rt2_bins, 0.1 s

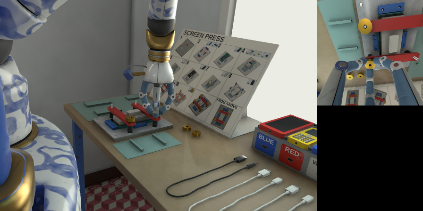R 272 -382 59, 1 -1 -100, 93 -36 1, 19, tips 0 -18 146, 15 8 146, -16 8 146. Base. Camera -441 -117 359, 88 -33 -35, -33 -94 6

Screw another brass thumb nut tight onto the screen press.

0 128 128 128 129 128 85 247 128 128 128 128 128 128 128 128 128 128 128 128
